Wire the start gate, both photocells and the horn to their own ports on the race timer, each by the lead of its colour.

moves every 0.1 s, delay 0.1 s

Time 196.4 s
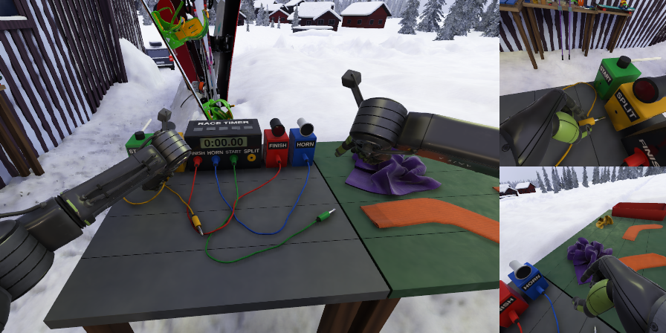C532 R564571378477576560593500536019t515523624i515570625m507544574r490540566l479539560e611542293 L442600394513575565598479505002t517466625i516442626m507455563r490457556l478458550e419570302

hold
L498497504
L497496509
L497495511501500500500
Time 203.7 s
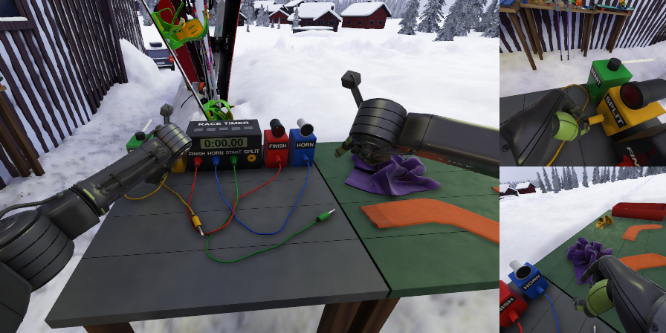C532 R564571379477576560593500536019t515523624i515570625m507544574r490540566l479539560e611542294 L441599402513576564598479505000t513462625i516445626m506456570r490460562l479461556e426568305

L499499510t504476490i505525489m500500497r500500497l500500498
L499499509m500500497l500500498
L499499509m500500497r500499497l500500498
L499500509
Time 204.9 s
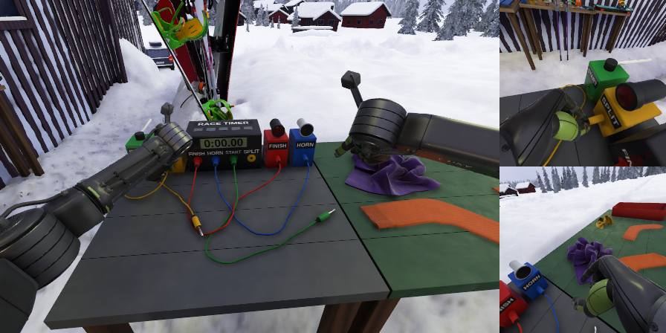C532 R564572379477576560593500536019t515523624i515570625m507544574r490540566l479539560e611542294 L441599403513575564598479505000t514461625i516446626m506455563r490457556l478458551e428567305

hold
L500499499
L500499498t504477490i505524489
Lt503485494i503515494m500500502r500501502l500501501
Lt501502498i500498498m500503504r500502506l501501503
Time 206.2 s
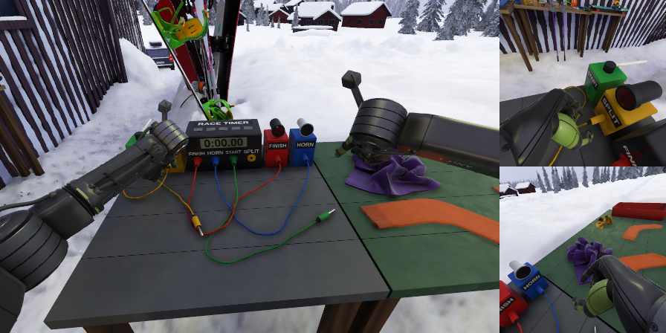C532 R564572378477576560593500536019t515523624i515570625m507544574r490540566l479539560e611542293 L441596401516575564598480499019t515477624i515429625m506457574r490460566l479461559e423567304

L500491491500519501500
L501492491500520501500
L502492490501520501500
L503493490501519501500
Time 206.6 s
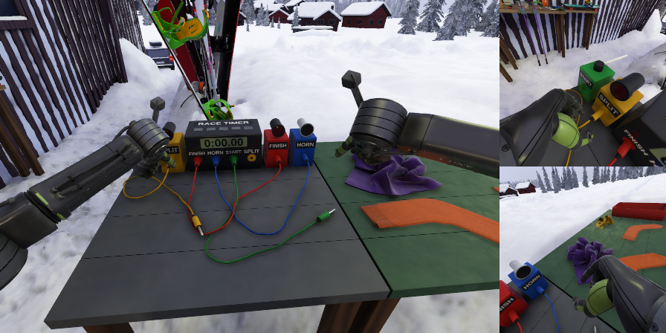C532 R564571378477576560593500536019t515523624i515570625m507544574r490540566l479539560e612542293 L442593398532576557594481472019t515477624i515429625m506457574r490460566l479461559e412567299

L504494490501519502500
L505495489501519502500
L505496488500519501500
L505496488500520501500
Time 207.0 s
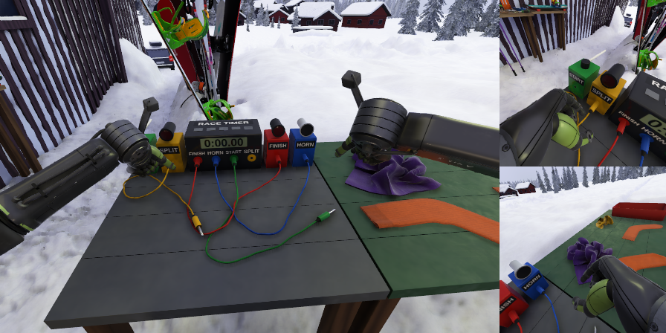C532 R564571378477576560593500536019t515523624i515570625m507544574r490540566l479539560e612542293 L444590393545576547583484446019t515477624i515429625m506457574r490460566l479461559e403568294

L505496488501520501500
L506497488502519501500e487499490
L507498488501519501500
L508498488501519501500
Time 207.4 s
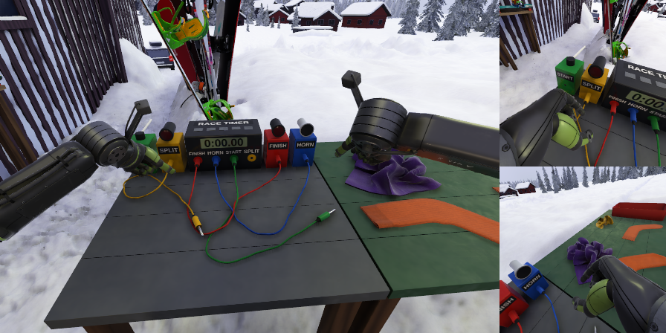C532 R564571378477576560593500536019t515523624i515570625m507544574r490540566l479539560e612542293 L447589388556576533564486424019t515477624i515429625m506457574r490460566l479461559e397568289

L508499487501520500500
L509500487501520500500
L508500487501519500500
L509500487502519501500
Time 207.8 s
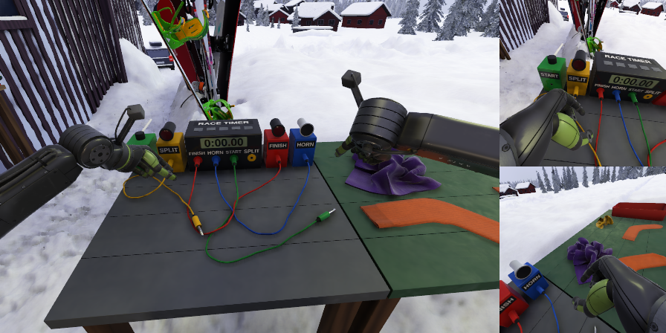C532 R564571378477576560593500536019t515523624i515570625m507544574r490540566l479539560e612542294 L451589382562576517540488409019t515477624i515429625m506457574r490460566l479461559e394569287

L509501487502520501500
L509502487501520500500
L509502488501519500500
L509502488501519500500
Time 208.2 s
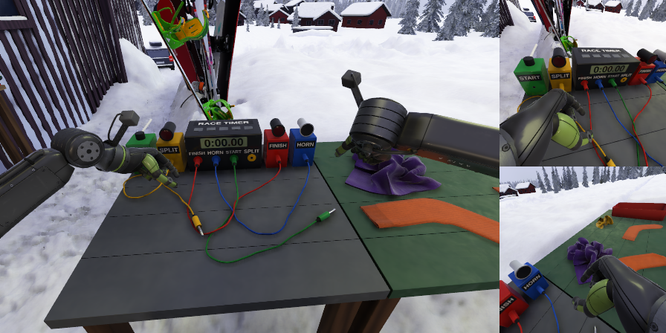C532 R564571378477576560593500536019t515523624i515570625m507544574r490540566l479539560e612542294 L455590376565576500512491401019t515477624i515429625m506457574r490460566l479461559e393571286

L510503488502520500500
L509504488502520500500
L509504488501519500500
L509504489501519500500
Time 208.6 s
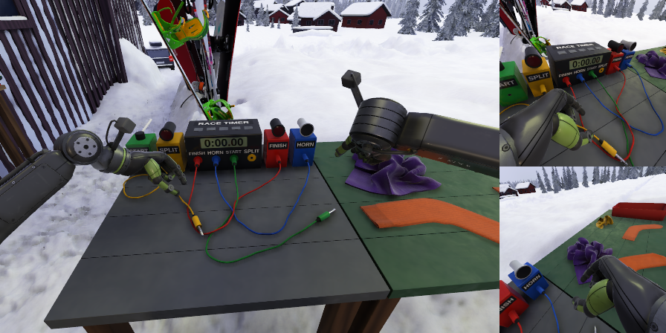C532 R564571378477576560593500536019t515523624i515570625m507544574r490540566l479539560e612542294 L459591371562576484483493402019t515477624i515429625m506457574r490460566l479461559e396574287

L509505489502520500500
L509505490502520499500
L508505490501519499500
L507505491501519499500
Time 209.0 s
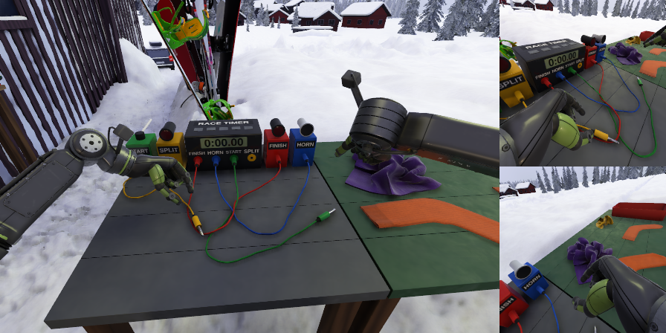C532 R564571378477576560593500536019t515523624i515570625m507544574r490540566l479539560e612542294 L463594366556576468455495411019t515477624i515429625m506457574r490460566l479461559e401576291

L507505492501519499500
L507506492501519499500e520494514
L507507492501519500500
L506507493501519499500
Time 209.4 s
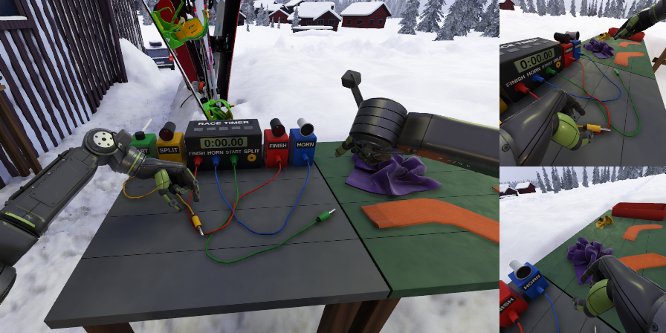C532 R564571378477576560593500536019t515523624i515570625m507544574r490540566l479539560e612542293 L465597362546576454432498427019t515477624i515429625m506457574r490460566l479461559e409575296

L505506494501518499500
L503505495501515499500
L503505496501511500500
L502505497500507500500
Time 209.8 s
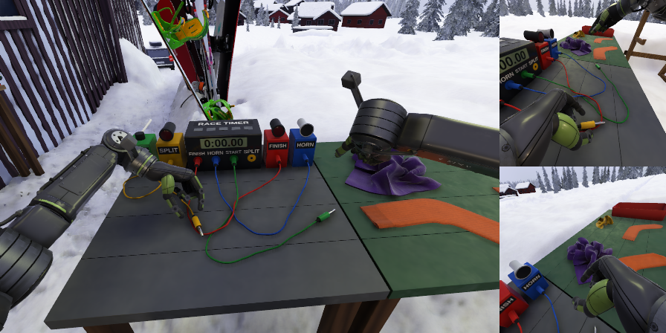C532 R564572378477576560593500536019t515523624i515570625m507544574r490540566l479539560e611542293 L467600359534576445415500447019t515477624i515429625m506457574r490460566l479461559e419572302

hold
L499500498500501500500
hold
hold
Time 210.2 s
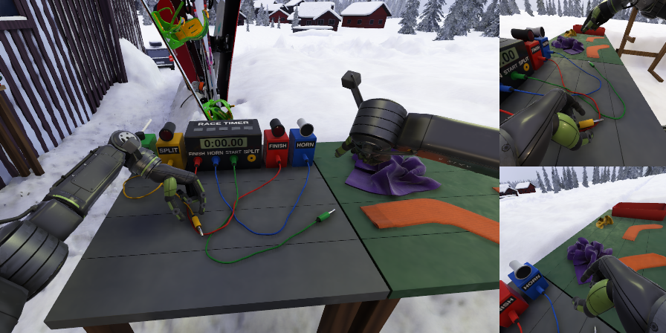C532 R564572378477576560593500536019t515523624i515570625m507544574r490540566l479539560e612542293 L468602358530576443412500453019t515477624i515429625m506457574r490460566l479461559e423571303

L500499499
L501501499
L502503498
L502504498501501500500
L502504499
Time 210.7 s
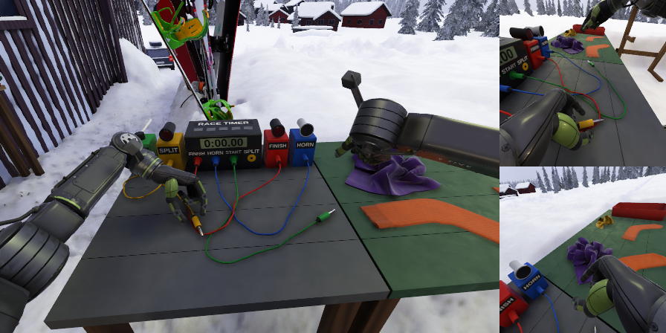C532 R564572378477576560593500536019t515523624i515570625m507544574r490540566l479539560e612542293 L468603358530576443412500453019t515477624i515429625m506457574r490460566l479461559e423572303

L502504499
L501505498
L501505498500501500500
L500505499
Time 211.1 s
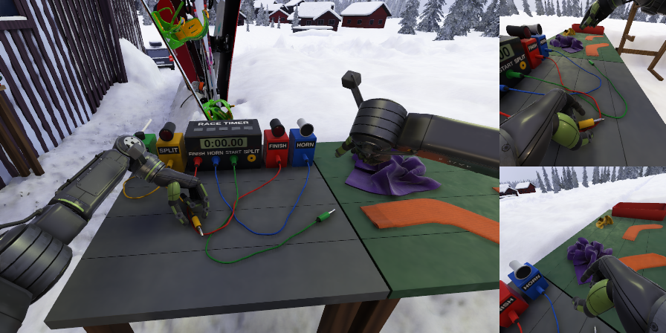C532 R564572378477576560593500536019t515523624i515570625m507544574r490540566l479539560e611542293 L469605358530577443411500454019t515477624i515429625m506457574r490460566l479461559e424573303

L501504499
L501504499
L500504498
L500505498
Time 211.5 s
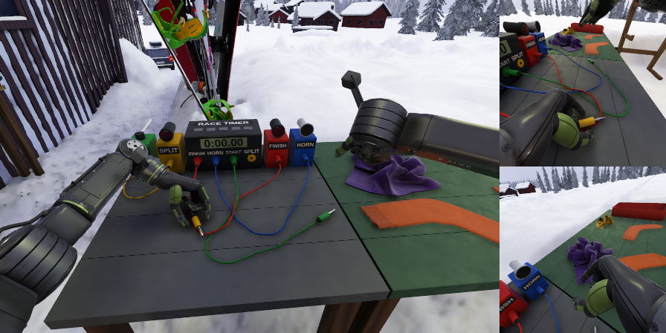C532 R564572378477576560593500536019t515523624i515570625m507544574r490540566l479539560e611542293 L470607358529577443411500454019t516477624i515429625m506457574r490460566l479461559e425574303

L500505498t499496500i500502500
Lt500488498i501510498m500500498r500500498l500499498
Lt500481495i502517496m500500497r500500497l501500497
Lt500482495i502518495m500500497l501500497
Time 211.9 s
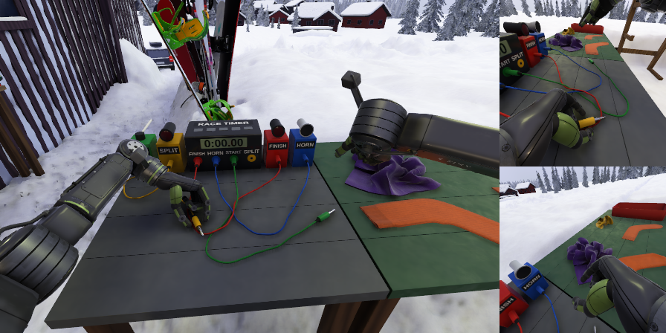C532 R564572378477576560593500536019t515523624i515570625m507544574r490540566l479539560e611542294 L470608359530577443411500454010t517471624i516434624m506457573r490460565l479461558e426574304

Lt498493498i500507499m500500497r500500497l501499497
Lt498498500i499503500m500500497r500500497l501499498
L498503498t497506502i498494502m500500497l500500498
L498504498m500500497r500499498l500499499
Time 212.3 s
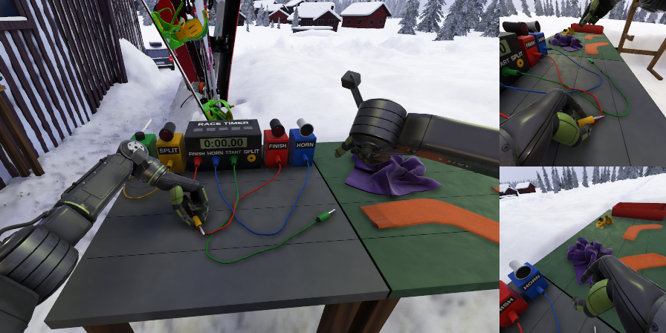C532 R564572378477576560593500536019t515523624i515570625m507544574r490540566l479539560e611542294 L470608359530577443411501454002t517466623i516440624m507457569r490460561l479460555e426574304

L498505499t498500501i499500501m500499500r500499500l500500501
Lt499490497i501509498l500500501
Lt500480493i503518493m500500499r499499499l500500499
Lt501475490i504523490m500500497r499499498
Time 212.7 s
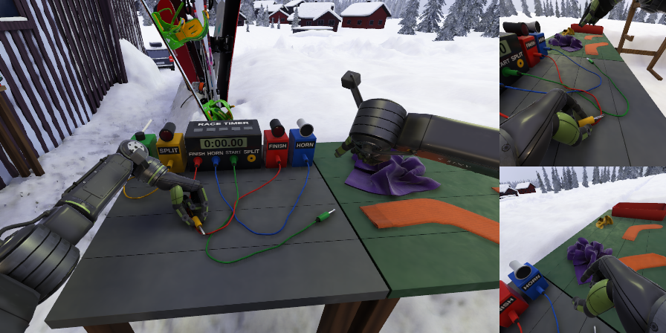C532 R564572379477576560593500536019t515523624i515570625m507544574r490540566l479539560e611542294 L470608359530577443411501455003t518466623i516440624m507456568r490459561l479460555e426574304

L498503498r500499497l500499498
L498499498m500500497r500499497l500499498
L498496498500499501500m500499497
L498493499500495501500t501476490i504523490r500499498l500499498
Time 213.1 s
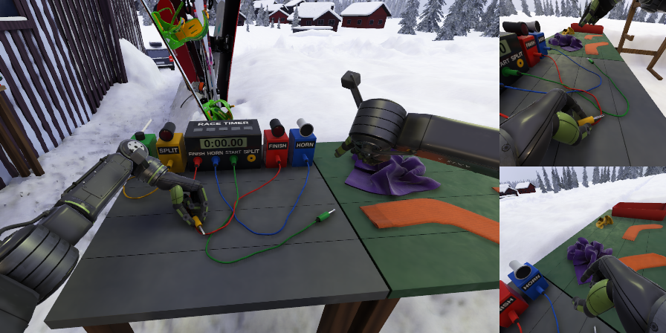C532 R564572378477576560593500536019t515523624i515570625m507544574r490540566l479539560e611542294 L470608359529577443411500454001t517464623i516441624m507456565r490458557l478459552e426574304

L498492499500490501500t500481493i503518493
L497492499499485502500t499490497i501510497m500500499
L497492500499482502500t500491497i500509497e471507487
L497492501499481502500e472504486
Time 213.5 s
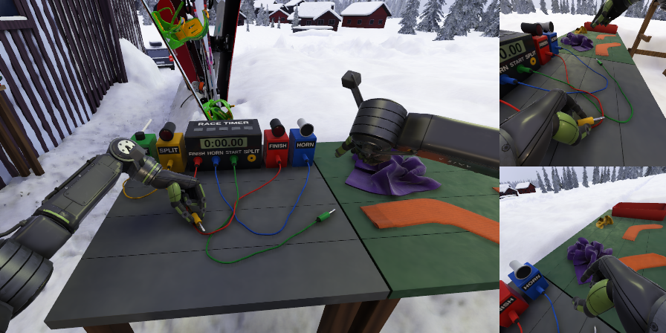C532 R564572378477576560593500536019t515523624i515570625m507544574r490540566l479539560e612542293 L469605359536577448420497440002t515464623i516440624m507455563r490457556l478458551e417577300

L497493502498481502500e477503487
L497493503498481501500e480502488
L497493503498481501500
L497493504498481501500
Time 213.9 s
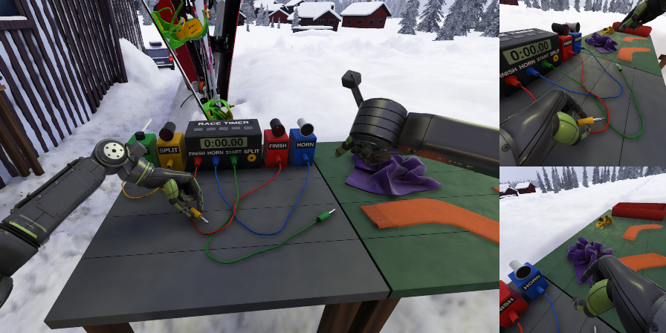C532 R564571378477576560593500536019t515523624i515570625m507544574r490540566l479539560e612542293 L469602361548577458440493420002t515464623i516440624m507455562r490457556l478458551e406578294

L497493504498481501500
L497493505498481501500
L497493505497481501500
L497493506497481501500
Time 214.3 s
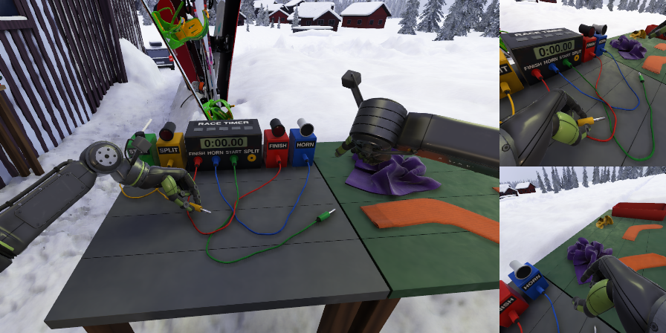C532 R564571378477576560593500536019t515523624i515570625m507544574r490540566l479539560e612542293 L468599363557577470465489407002t515464623i516440624m507455562r490457556l478458551e400577290

L497494506498481501500
L496494506498481500500
L497494506497481500500
L497494507497481500500
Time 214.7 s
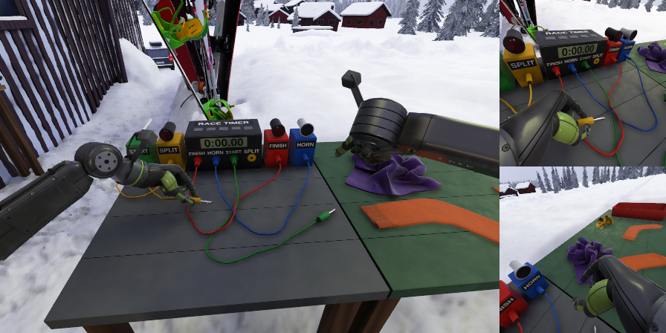C532 R564571378477576560593500536019t515523624i515570625m507544574r490540566l479539560e612542294 L467597367563576484493485401002t515464623i516440624m507455562r490457556l478458551e396575287

L497494507497482500500e498489501
L497494507497481499500e499491501
L497494507498481499500e501494502
L497495506498481499500
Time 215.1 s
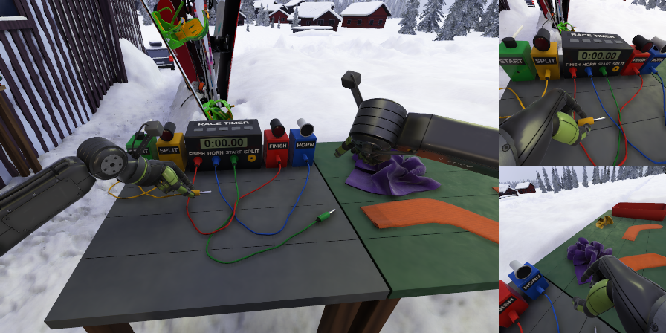C532 R564572378477576560593500536019t515523624i515570625m507544574r490540566l479539560e612542294 L466595371566575499520480404002t515464623i516440624m507455562r490457556l478458551e395572287

L497495507497481499500
L498494507497481499500
L498495507497481499500
L497496507498481499500
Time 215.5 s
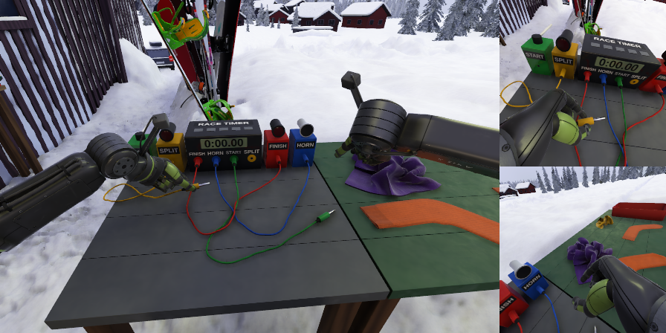C532 R564572378477576560593500536019t515523624i515570625m507544574r490540566l479539560e612542294 L465594375565575514546476414002t515464623i516440624m507455562r490457556l478458551e397570289

L497496506498481498500
L498495506498481498500
L499495506498481498500
L498496506498481498500e512495509
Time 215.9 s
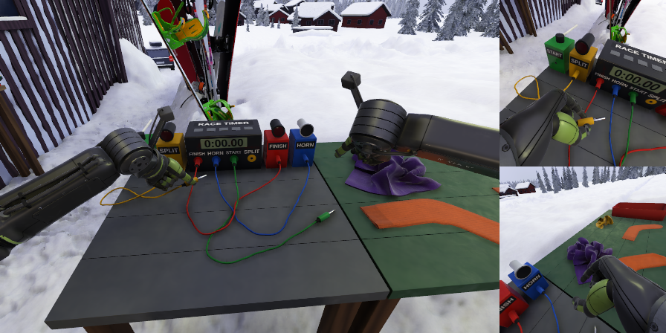C532 R564572378477576560593500536019t515523624i515570625m507544574r490540566l479539560e612542294 L464592379560574529567472432002t515464623i516440624m507455562r490457556l478458551e401569292

L498497505499482498500e512495509
L498496505499482498500e513496509
L499497504498481497500e515495510
L499497504499481497500t502490497
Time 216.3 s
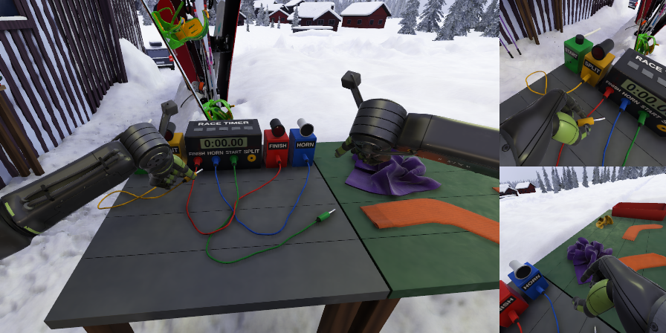C532 R564572378477576560593500536019t515523624i515570625m507544574r490540566l479539560e612542294 L463591382552573543583468453002t515464623i516440624m507455562r490457556l478458551e406567296

L499497504499481497500
L499498503499481497500
L500497502499481497500
L500498502500482497500
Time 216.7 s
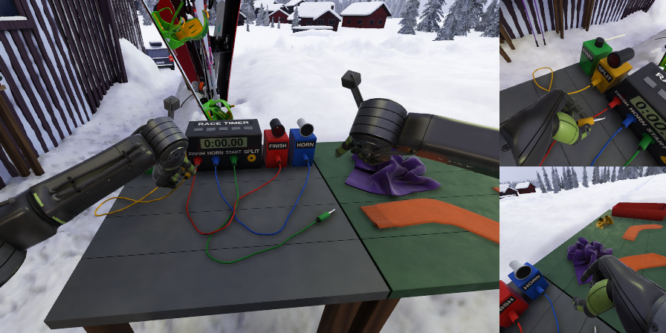C532 R564572378477576560593500536019t515523624i515570625m507544574r490540566l479539560e611542293 L462590384541572555591464479002t515465623i516440624m507455562r490457556l478458551e413565300

L501498501500482498500
L500499500500484498500
L500498500500487498500
L499499500500490498500
